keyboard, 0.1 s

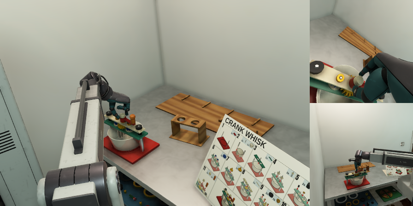R -223 672 1189, 0 100 0, 85 0 53, 10, tips 16 25 122, 15 68 123, 7 33 70, -8 29 64, -17 31 56. Base. Camera 1701, -5 47 88, 99 11 0

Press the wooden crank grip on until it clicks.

> z3 index 0 2 0 middle 0 0 3 little 0 0 2
